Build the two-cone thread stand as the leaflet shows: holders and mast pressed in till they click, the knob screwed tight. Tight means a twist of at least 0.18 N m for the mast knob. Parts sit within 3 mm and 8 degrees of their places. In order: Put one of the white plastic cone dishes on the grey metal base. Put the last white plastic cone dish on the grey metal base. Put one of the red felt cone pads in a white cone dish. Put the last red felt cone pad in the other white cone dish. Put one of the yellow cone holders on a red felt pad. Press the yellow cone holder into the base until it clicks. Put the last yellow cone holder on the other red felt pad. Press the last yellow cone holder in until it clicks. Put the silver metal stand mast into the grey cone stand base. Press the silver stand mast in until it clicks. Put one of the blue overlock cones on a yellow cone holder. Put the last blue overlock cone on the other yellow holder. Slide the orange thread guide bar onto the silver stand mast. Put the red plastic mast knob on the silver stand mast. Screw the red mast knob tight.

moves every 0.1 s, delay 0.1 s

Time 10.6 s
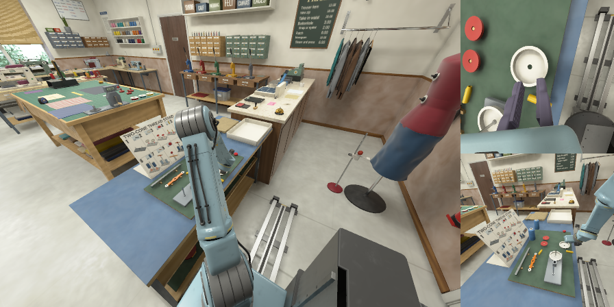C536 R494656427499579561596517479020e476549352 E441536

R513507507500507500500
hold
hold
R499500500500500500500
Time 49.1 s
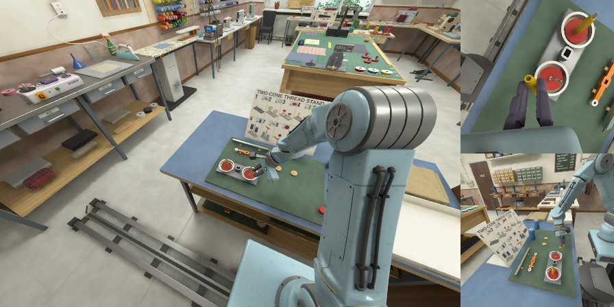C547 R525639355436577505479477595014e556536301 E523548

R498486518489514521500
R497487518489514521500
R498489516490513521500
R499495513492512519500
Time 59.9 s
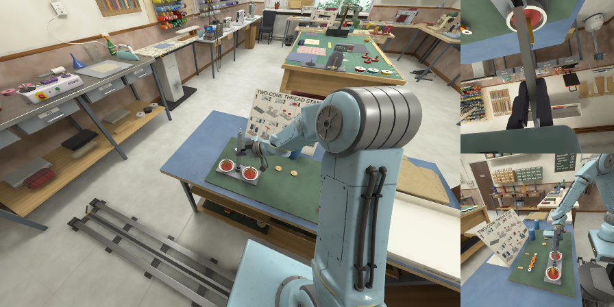C547 R507627369424557532462502408011e549535300 E523548

R500503500
R500507499501501500500
R500508499
R500506500
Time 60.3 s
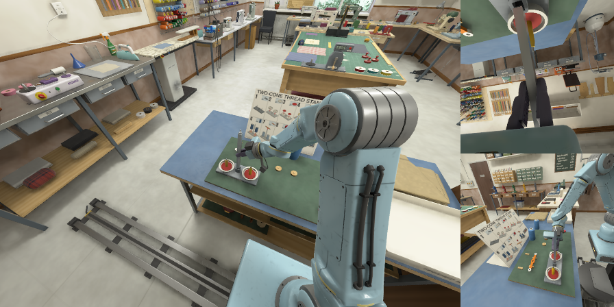C547 R507629368425557533461502408011e549536301 E523548

R501506501
R501508500
R500510500e496505506
R500510500
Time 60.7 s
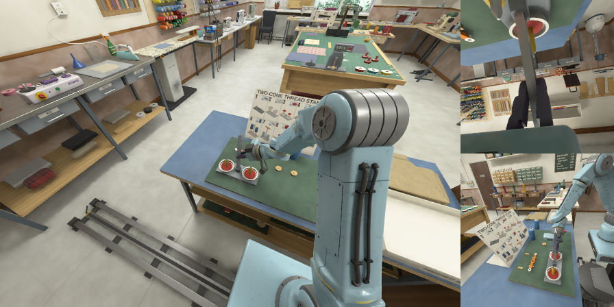C547 R507633369425557533461502408011e549538304 E523548

R500509500
R500507500
hold
R500501500
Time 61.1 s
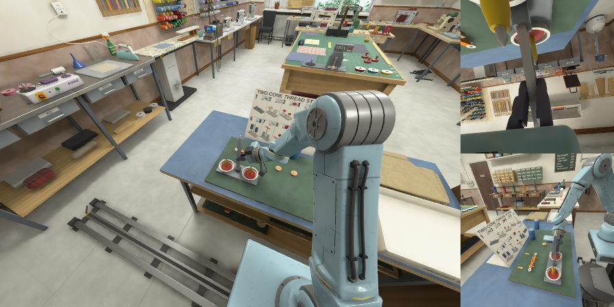C547 R507636369425557533461502408011e548540306 E523548

hold
hold
R500500500500500500510
R499500499500500500506
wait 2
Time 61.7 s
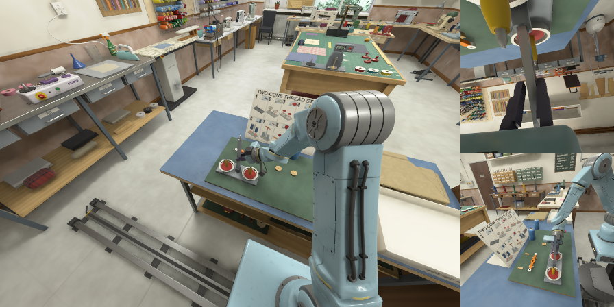C547 R507636368425557533461502408017e548540306 E523548

R500493500
R500479499
R501466498
R501458499
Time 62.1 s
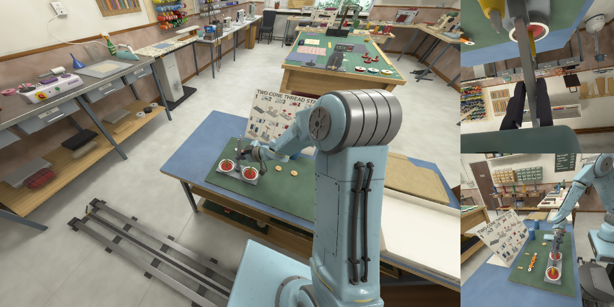C547 R507630368425557533461502408017e549535300 E523548

R501455500
R501454500
R501459500
R501468501
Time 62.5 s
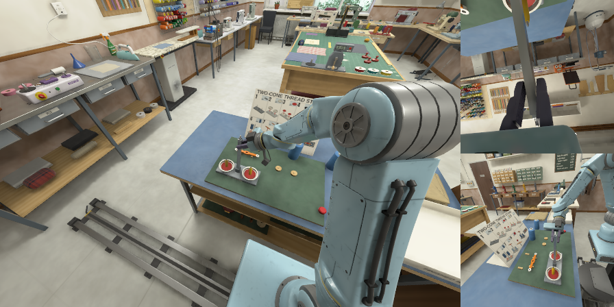C547 R508610368425557533461503408017e550528288 E523548

R501481501499500500493
R501494501
R500503501
R500507501
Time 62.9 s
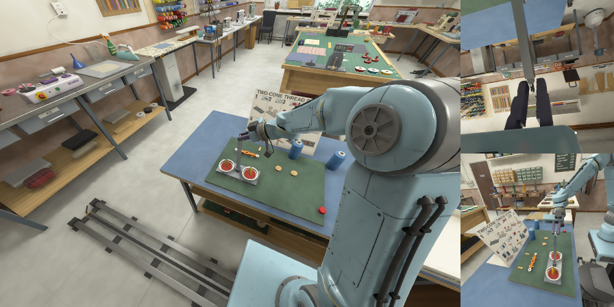C547 R508604368425557533461502408010e550527285 E523548

R500510500
R500513501
R500515500
R500518500
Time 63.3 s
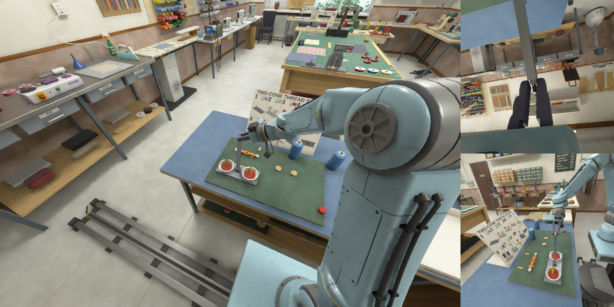C547 R508604369424555534461503408010e551527287 E523548

R499519500
R499520500
R499516500
R499511500
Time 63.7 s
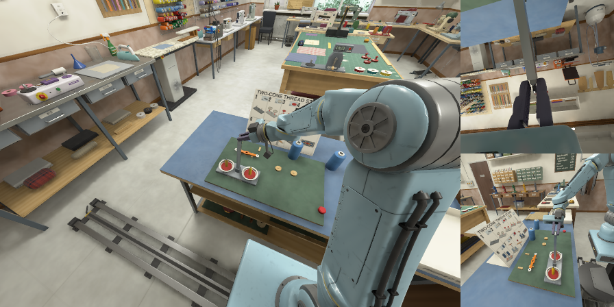C547 R508604369423554535461503408010e551527287 E523548

R499504500
R499498500
R500495500
hold
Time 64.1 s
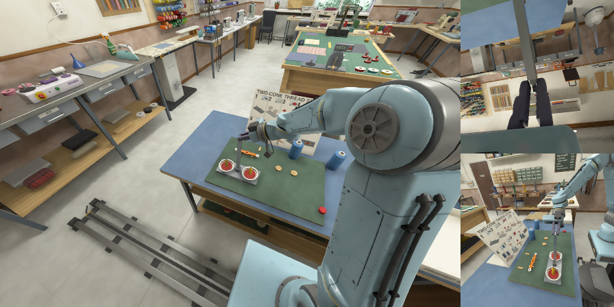C547 R508603368424556533461502408010e551526285 E523548

R500499500
hold
hold
R505494498
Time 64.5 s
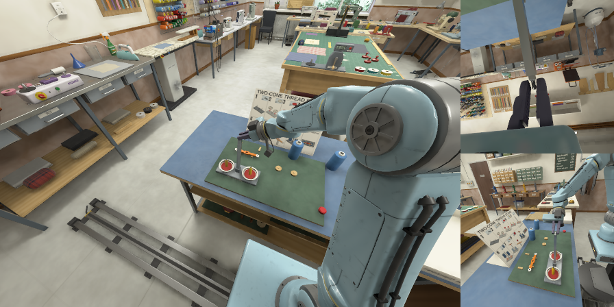C547 R508602368425557533461502408010e551526285 E523548

R510488496
R519482496500502500500
R528483498499505499500
R539497506497512498500
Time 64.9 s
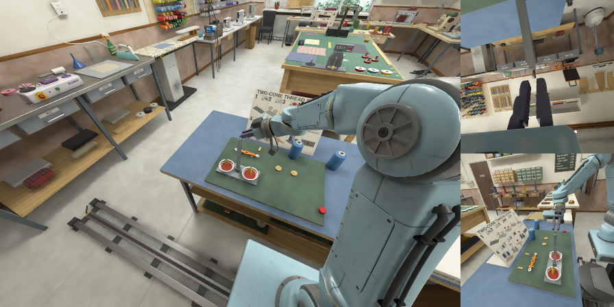C547 R514597367425557534459502409010e553524279 E523548

R547513514495518496516
R550523519494522496500
R551526519494523496536e501505512
R552528519494523495500
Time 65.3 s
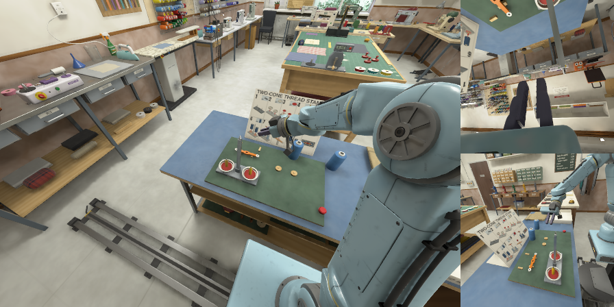C547 R534602373440563549436498423025e555525282 E523548

R552530519494523495540
R552530518494523495500
R549530517495523495500
R546530516495522495500
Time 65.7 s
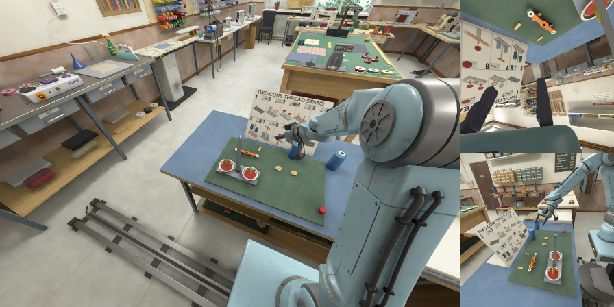C547 R557615381463572559413497450072e556529290 E523548

R544529514495521496500
R540527513495519496500
R534525511496517496500
R524518508497512497500
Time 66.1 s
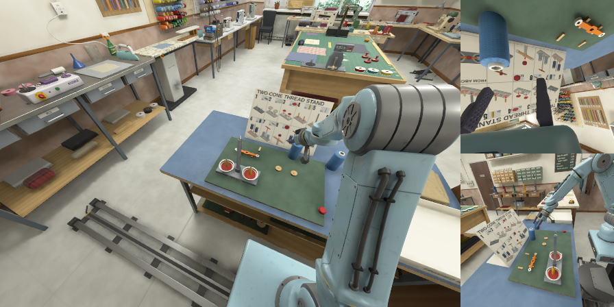C547 R575627387486578561402500478072e557535300 E523548

R515512505498507499500
R507505502500504499500
hold
R499499500500500500500
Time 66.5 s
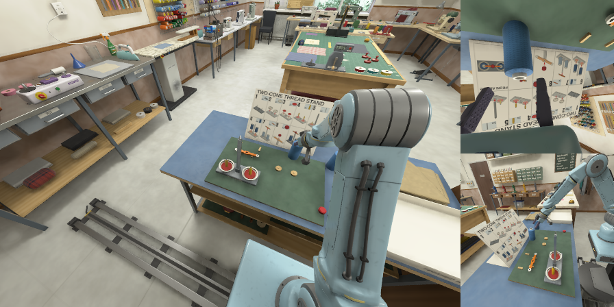C547 R581632389494579561401501488072e557537303 E523548

hold
hold
R500506502
R500512506
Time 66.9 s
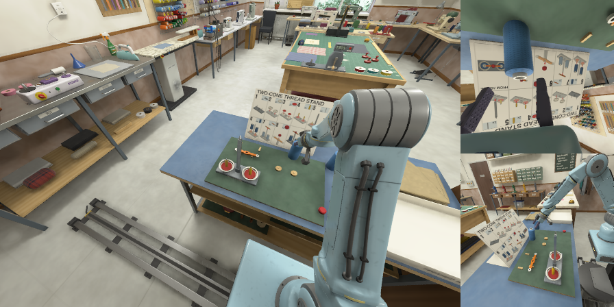C547 R581632389493579561401501488072e557538304 E523548

R500519510
R499522511
R499523512
R500521512
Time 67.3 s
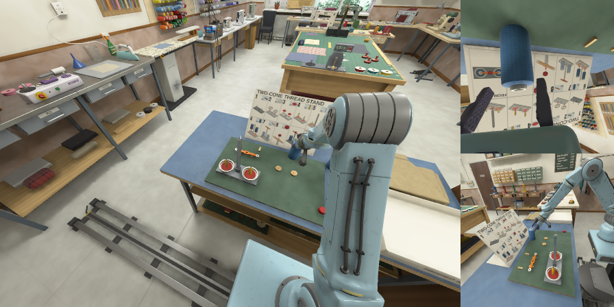C547 R581640393493579561401501488072e559544310 E523548

R500518511
R501513509501500500500
R502508506
R503505504500500500479
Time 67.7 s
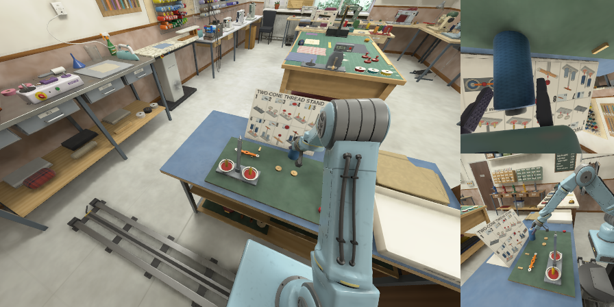C547 R581647397493579561401501488072e560549315 E523548

hold
hold
R500500500
R500499500500500500495
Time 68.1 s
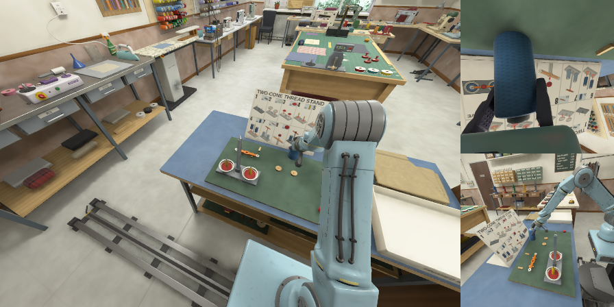C547 R582648398493579561401501488053e561549316 E523548

R500492500
R499483499500499500500
R494470497500496500500
R487461493500493500500
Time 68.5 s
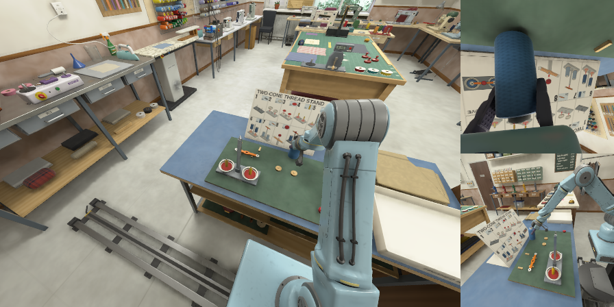C547 R581643398492579561401501486053e559545312 E523548

R475466485500491500500
R463477478500490500500
R454485474500490500500
R450489472500490500500
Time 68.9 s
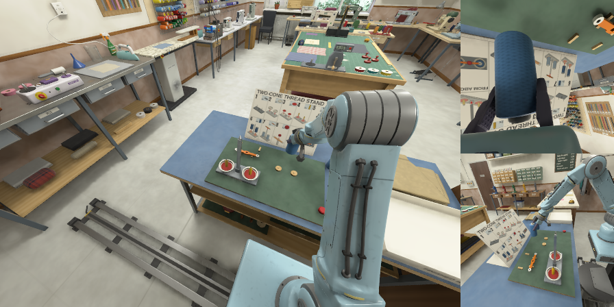C547 R569630390484579559404501473053e554536301 E523548

R449492471500489500500
R449492470500489500500
R449491469499489500500
R449491470499489500500
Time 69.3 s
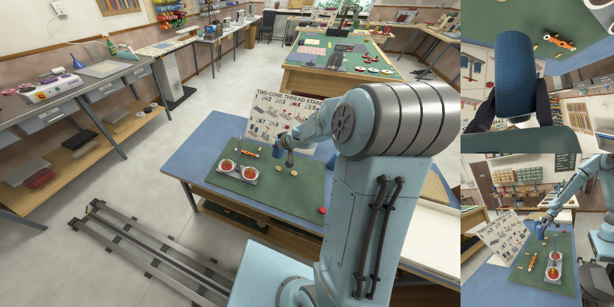C547 R546626378475579556409501458053e549529289 E523548

R449492470500489500500
R451493471500490500500
R458498474500491500500
R466504480500492500500e490498492
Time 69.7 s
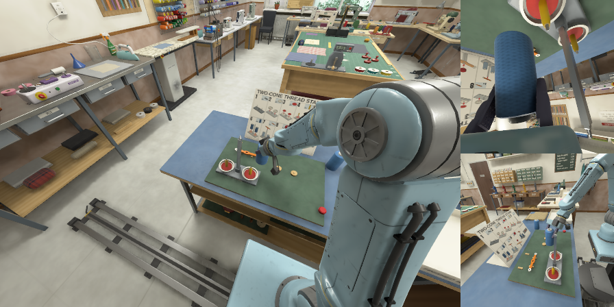C547 R523623364466579551417501444053e545525280 E523548

R480504489500495500500e492500498
hold
hold
R501500500
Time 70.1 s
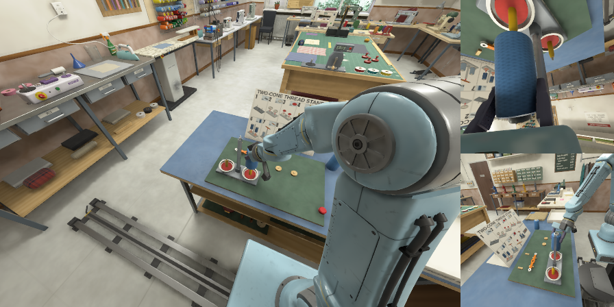C547 R517624361464579549420501440053e543525280 E523548

R500501499
R500505499
R500511500501500501500
R500518500
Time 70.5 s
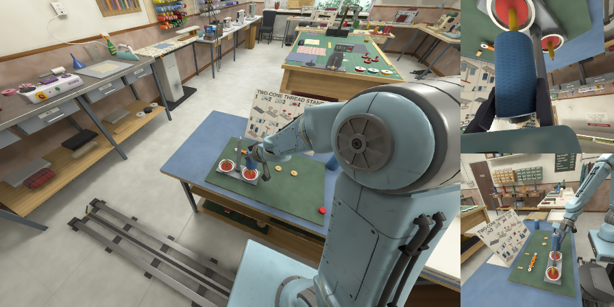C547 R518626360464579550420501440053e543525281 E523548

R501524500
R501525500501500500500
R501523500
R500518500
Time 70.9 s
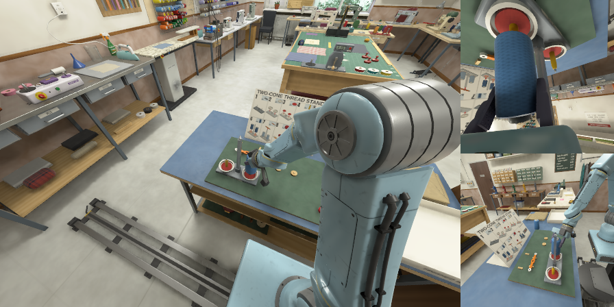C547 R518636360463578550420501440053e539530289 E523548

R500513500
R500509500
R500507500500500500511
R500504500
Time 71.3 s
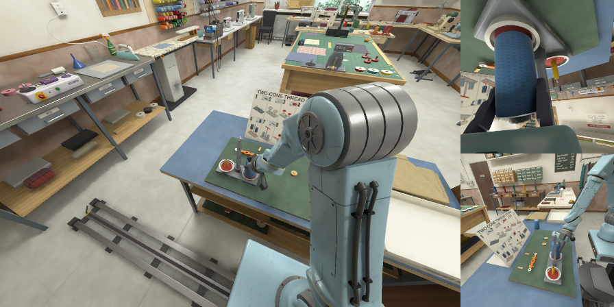C547 R518642360463578550420501440053e537532293 E523548

hold
hold
hold
hold
R501496496
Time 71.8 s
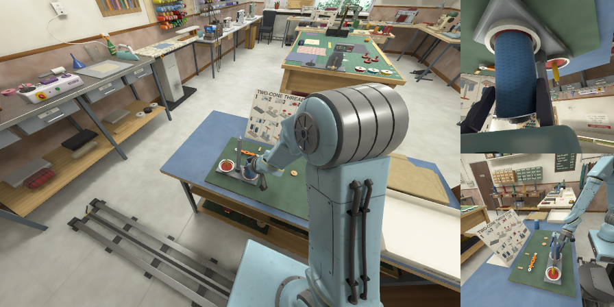C547 R518642360463578550420501440064e537532293 E523548

R503491492
R510481487500502500500
R519474486499504500500
R531474492499510500500
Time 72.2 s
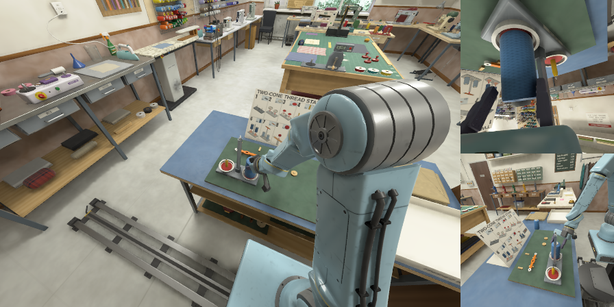C547 R522635356465578551418501442064e542527284 E523548

R540482502500516500500
R547490511500521500500
R553495517500526500500
R557498520499528500500e501503508
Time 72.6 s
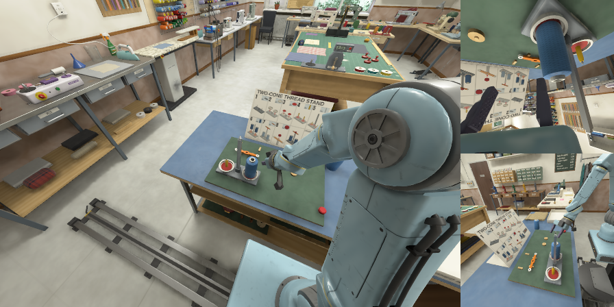C547 R542629359482578559405501470064e547524280 E523548

R558500520499529500508e500505512
R558501521500529500500
R560502520500530500500
R560502520500530500500
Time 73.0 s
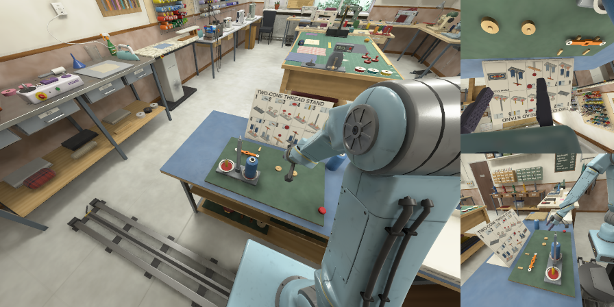C547 R568630368508579561401499513072e548527286 E523548

R561502519500530500500
R559503519499530500500
R557503518499529499500
R556504518500528499500
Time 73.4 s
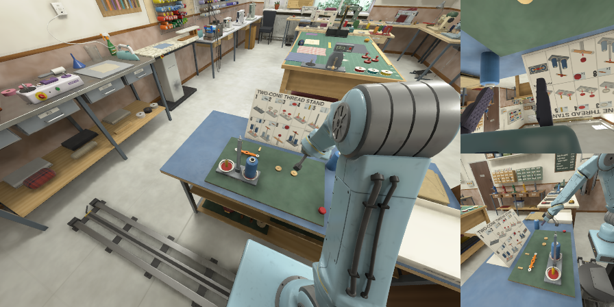C547 R594631376533580551417499555072e552533297 E523548

R553505516500527499500
R550505515500526500500
R546506514500524500500e518522525
R542506512500521500500
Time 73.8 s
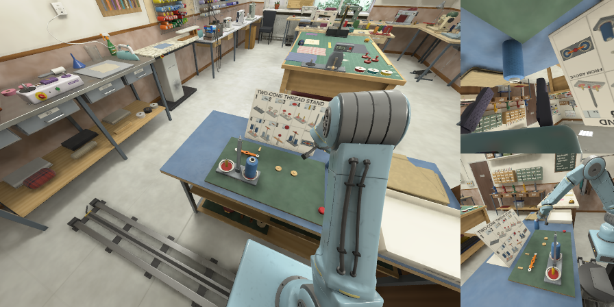C547 R616633382550580534444499583072e558542309 E523548

R535505510500518499500
R524504508500513499500
R514503505500508500500
R507500501
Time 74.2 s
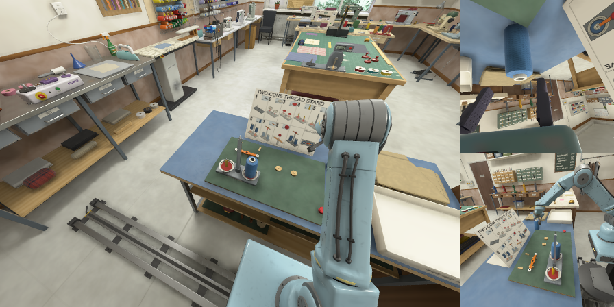C547 R627635385556580523462500593072e563549316 E523548

R502500500
hold
hold
R503505501
R506511502
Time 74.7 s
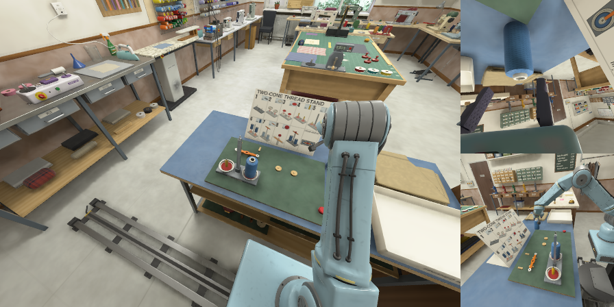C547 R628635386556580523462500593072e563550316 E523548

R510519503500500499500
R513522504
R513524504
R513521503
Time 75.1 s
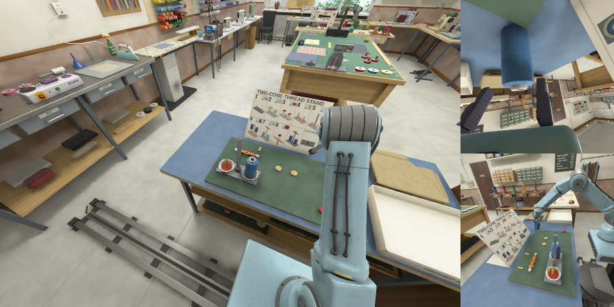C547 R632644387556579523462500593072e566557321 E523548

R511517503
R509513502
R506509500
R505505498500500499479
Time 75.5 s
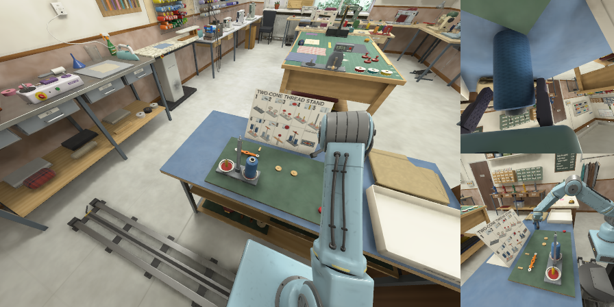C547 R637651388556579523462500593072e569561324 E523548

R503503498
hold
R500500500
R500500500500500500492
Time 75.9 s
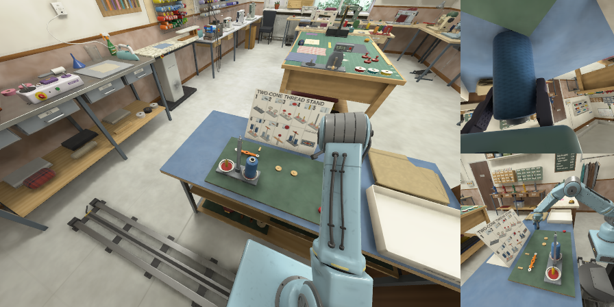C547 R638652388557579523463500593055e569562325 E523548

hold
R500498500
R499492501
R495484502
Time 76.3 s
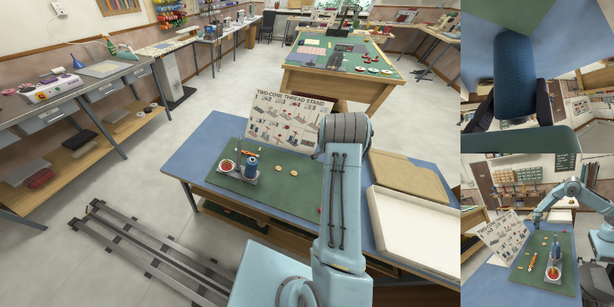C547 R638651388557579523463500593055e569561324 E523548

R482478508500498500500
R469473515500496500500
R460472520499496500500
R458472521500496500504
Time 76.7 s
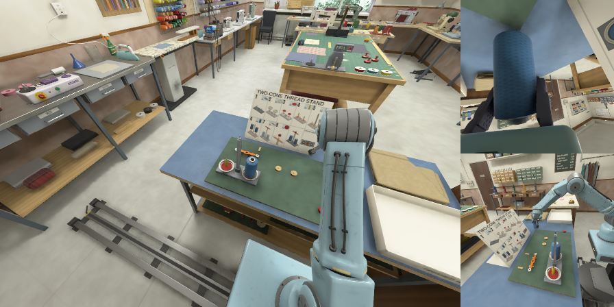C547 R628641392556579525459500591055e563556321 E523548

R456473521500495500500
R456473520500495500500
R455476518500495501500
R453479515500495500500
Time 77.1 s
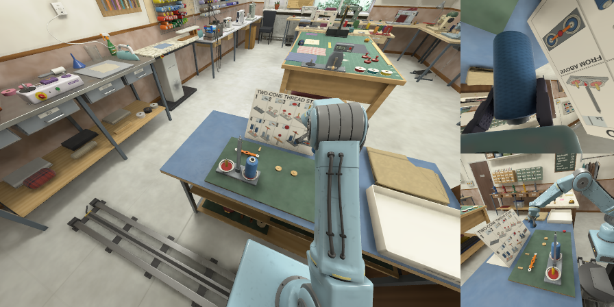C547 R607628402553579529452500588055e554552318 E523548

R449483511500495500500
R446487507500495500500
R444490502500495500500e477492490
R442494499500495500500
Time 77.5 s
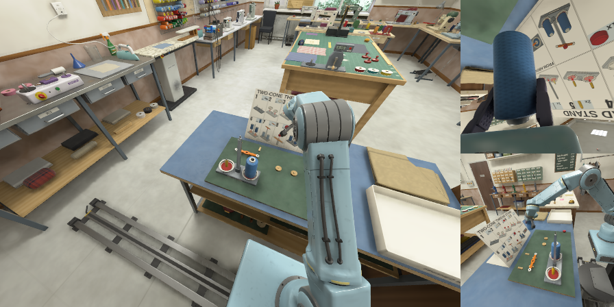C547 R586622405552579533446500584055e543549315 E523548

R442496498500495500500
R441496497500495500500
R441496497499495500500
R441496497499495500500
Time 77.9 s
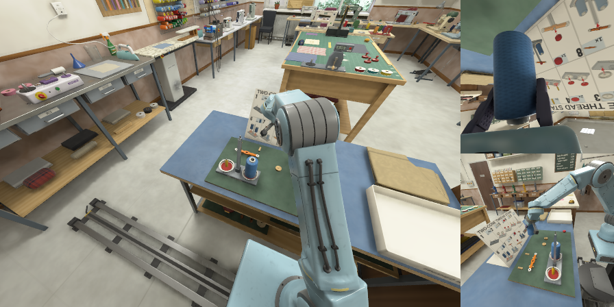C547 R561620404549579536440500580055e532547310 E523548

R441496497500495500500
R440495497500494501500
R440496498500494501500
R441496498500495500500
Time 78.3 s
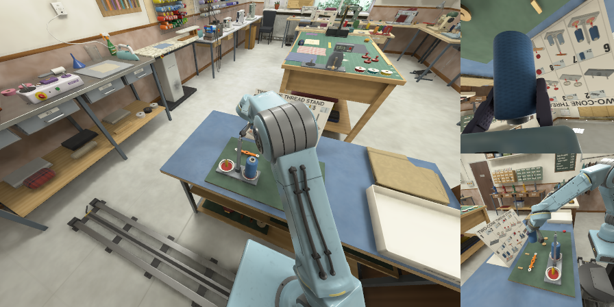C547 R535619402545580540434500575055e521548307 E523548

R440496497500495500500
R441496496500495500500
R447499493500495500500
R452501488500495500500
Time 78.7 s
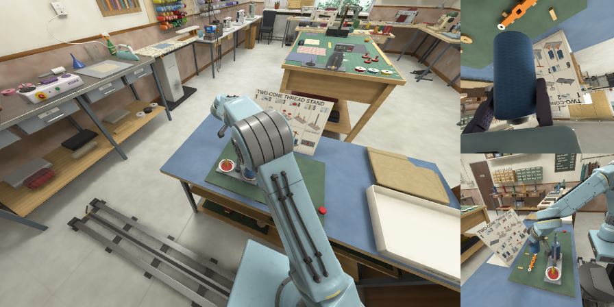C547 R509617401542580543428500570055e511552305 E523548

R462505480500495500500
R471509473500495500500
R480512468500496500500
R487514466500496500500
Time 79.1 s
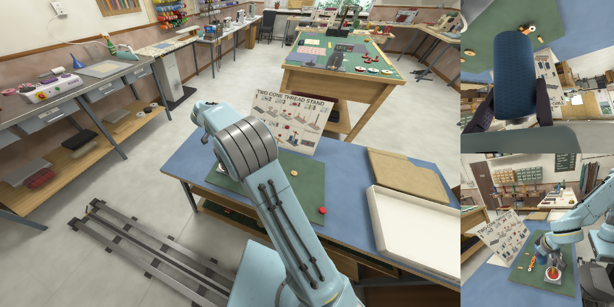C547 R493621389539580546423500564055e505549297 E523548

R493512472
R496507480500499500500
R498504490
hold
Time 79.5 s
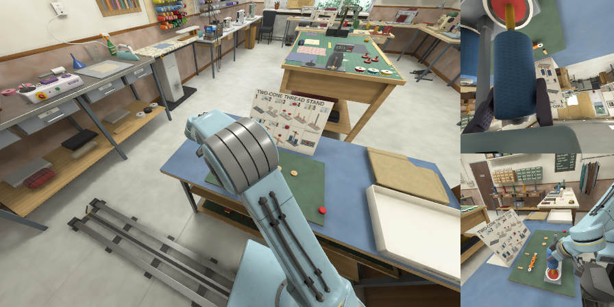C547 R490625380537580547421500562055e503546291 E523548

hold
hold
R500505501
R501511501501500499500
